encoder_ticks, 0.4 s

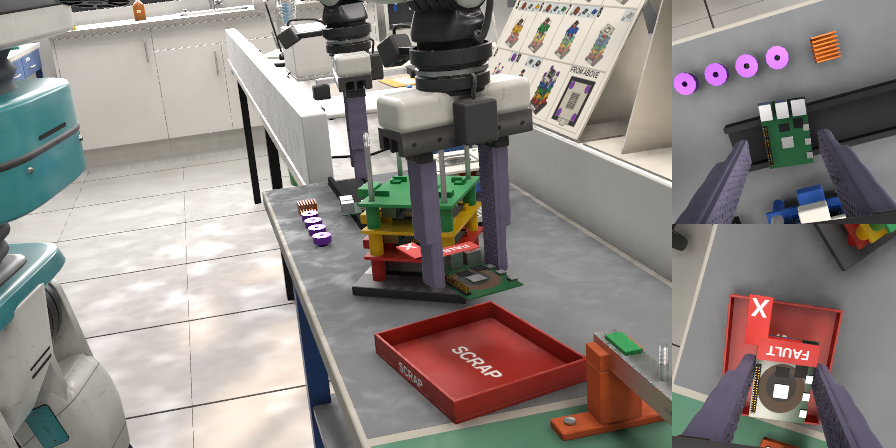R joints 92 26 -104 69 97 -78 108, 569 -175 96, 0 0 -100, 91 42 0, 55. L joints 83 57 -92 100 85 -82 49, 465 302 83, 1 -1 -100, -10 99 -1, 66. Torso joints 380. Base. Camera 510 -901 379, -7 95 -30, 99 4 -11
3099,2343,864,2837,3146,1156,3274,55,2992,2702,1000,3188,3014,1111,2604,66,380,0,0,2048

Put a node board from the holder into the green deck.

3090,2356,866,2815,3143,1157,3238,45,2993,2701,1000,3187,3014,1110,2604,66,380,0,0,2048
